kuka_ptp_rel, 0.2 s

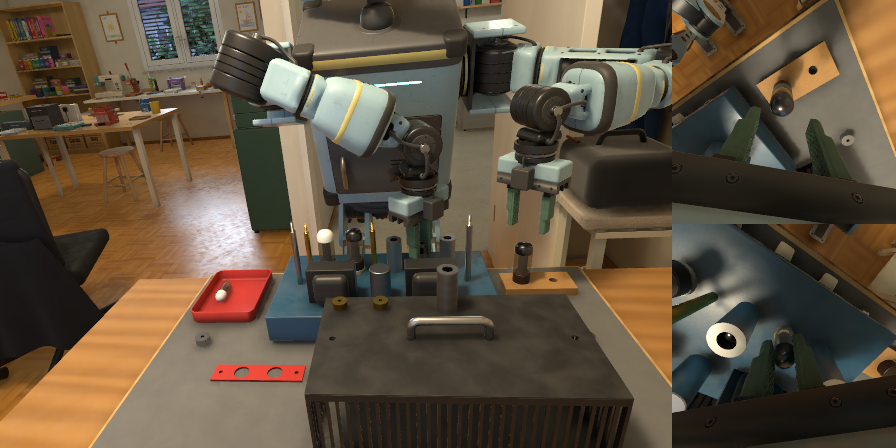R joints 130 -3 -116 103 98 -61 57, 364 65 293, 0 0 -100, -69 72 0, 20. L joints 108 66 -90 138 83 -88 26, 348 264 335, 0 0 -100, 71 70 0, 50. Torso joints 411. Base. Camera 1102 20 691, -90 -14 -41, -11 99 -9

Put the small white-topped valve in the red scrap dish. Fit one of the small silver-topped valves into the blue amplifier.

R: GRIP(0.0)
